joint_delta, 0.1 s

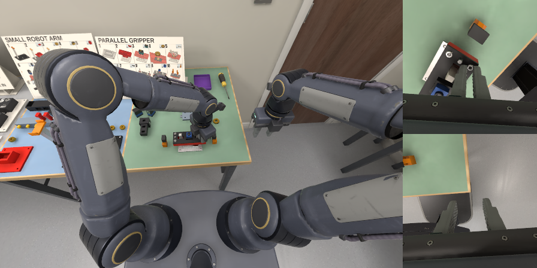R joints 13 1 16 119 -23 63 14, 337 -249 172, 0 0 -100, 0 -100 0, 40. L joints -36 42 3 102 -23 50 -6, 384 -34 79, 0 0 -100, -88 -48 0, 9. Torso joints 432. Base. Head -4 58. Camera 41 -6 671, 53 -4 -85, -7 -100 0

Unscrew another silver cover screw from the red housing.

L465500454502541487657497
